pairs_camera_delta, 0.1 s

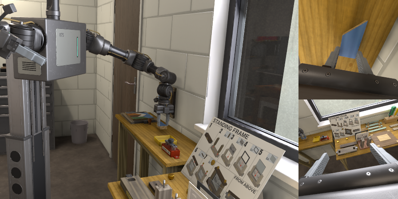R -316 -115 819, 81 48 34, 30 15 -94, 110. L 83 149 1712, -5 98 21, 94 -3 35, 44. Base. Camera 558, 5 -98 -21

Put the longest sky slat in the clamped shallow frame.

R: position x=+0 y=+0 z=+0 | L: position x=-3 y=-13 z=+8 rotation rx=+0.9 ry=-17.5 rz=-3.9 grip=-10 | base forward=+0 left=+0 turn_left=+0.0
